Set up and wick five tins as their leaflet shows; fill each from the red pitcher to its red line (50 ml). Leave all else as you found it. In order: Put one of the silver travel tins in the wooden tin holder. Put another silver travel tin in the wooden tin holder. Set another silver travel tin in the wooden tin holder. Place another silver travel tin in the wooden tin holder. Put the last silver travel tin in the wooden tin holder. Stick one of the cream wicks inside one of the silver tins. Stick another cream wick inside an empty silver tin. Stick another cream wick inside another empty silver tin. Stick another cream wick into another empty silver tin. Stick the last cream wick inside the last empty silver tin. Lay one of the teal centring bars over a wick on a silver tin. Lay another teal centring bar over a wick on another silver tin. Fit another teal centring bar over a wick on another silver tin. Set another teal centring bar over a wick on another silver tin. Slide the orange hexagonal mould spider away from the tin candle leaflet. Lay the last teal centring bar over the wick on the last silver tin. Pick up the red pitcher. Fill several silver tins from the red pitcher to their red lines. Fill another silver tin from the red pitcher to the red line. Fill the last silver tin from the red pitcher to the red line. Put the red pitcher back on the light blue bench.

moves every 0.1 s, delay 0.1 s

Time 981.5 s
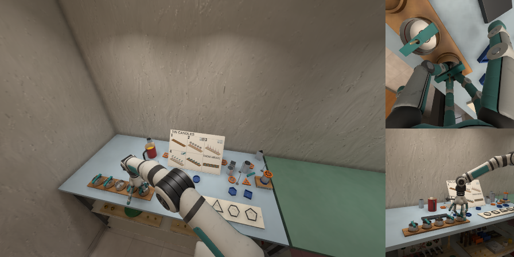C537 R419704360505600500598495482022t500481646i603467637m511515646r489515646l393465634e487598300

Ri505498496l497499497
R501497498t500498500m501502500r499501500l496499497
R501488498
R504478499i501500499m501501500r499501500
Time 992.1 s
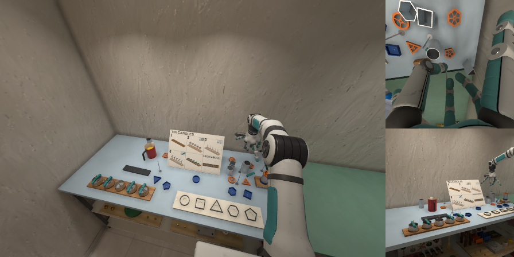C537 R604666412516599504595484527025t500479646i612464630m512516646r488516646l387464629e569575315

R511483485501518505500
R512483485502518504500
R513483485502519504500
R514484485502519504500
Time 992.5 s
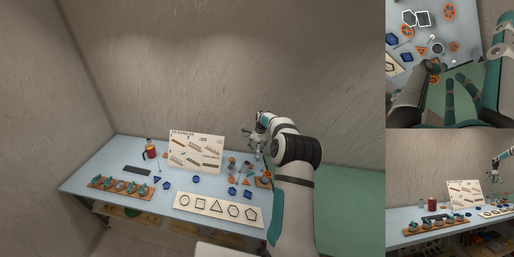C537 R609659405510599503599490498025t500479646i612464630m512516646r488516646l387464629e571570310

R514487483501518503500
R513489482501518503500
R512498482502519503500
R511507483502519503500
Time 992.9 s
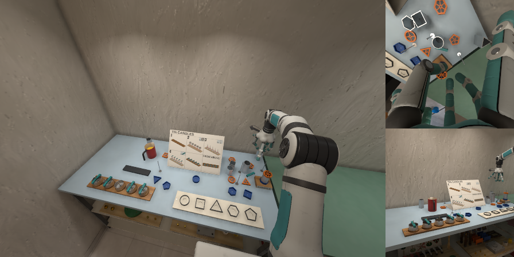C537 R613654399506600503596495474025t500479646i612464630m512516646r488516646l387464629e574565305

R507516486502518503500
R503520491502518502500
R500522494502519502500
R498523495502519502500
